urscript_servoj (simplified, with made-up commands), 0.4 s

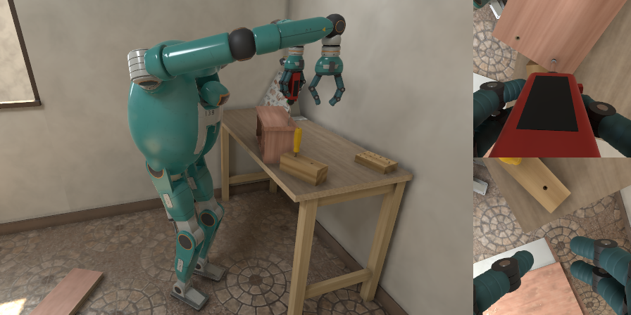R joints 113 14 -76 34 101 -98 22, 563 38 1095, 2 1 -100, 93 37 2, 30, tips 0 -24 146, 12 23 147, -12 23 147. L joints 108 72 -82 112 -68 87 120, 403 191 1080, -1 -3 -100, 53 85 -3, 35, tips 0 25 143, 12 -27 146, -12 -26 146. Torso joints 484. Base. Camera 713 -1000 1325, -39 83 -41, 90 43 1
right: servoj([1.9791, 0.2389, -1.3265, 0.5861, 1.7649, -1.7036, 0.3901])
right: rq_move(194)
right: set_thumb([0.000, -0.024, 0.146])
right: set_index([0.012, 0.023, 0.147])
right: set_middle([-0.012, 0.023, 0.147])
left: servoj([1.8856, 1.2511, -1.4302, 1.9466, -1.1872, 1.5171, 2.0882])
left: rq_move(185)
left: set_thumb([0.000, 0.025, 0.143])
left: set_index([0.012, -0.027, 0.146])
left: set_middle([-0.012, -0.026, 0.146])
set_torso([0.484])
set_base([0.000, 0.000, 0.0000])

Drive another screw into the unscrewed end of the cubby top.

right: servoj([1.9856, 0.2342, -1.3264, 0.5737, 1.7641, -1.7062, 0.3842])
right: rq_move(193)
right: set_thumb([0.000, -0.025, 0.145])
right: set_index([0.012, 0.024, 0.146])
right: set_middle([-0.012, 0.024, 0.146])
left: servoj([1.8625, 1.2509, -1.4413, 1.9610, -1.2065, 1.4934, 2.0778])
left: rq_move(215)
left: set_thumb([0.000, -0.019, 0.117])
left: set_index([0.012, 0.012, 0.129])
left: set_middle([-0.012, 0.012, 0.129])
set_torso([0.483])
set_base([0.000, 0.000, -0.0003])
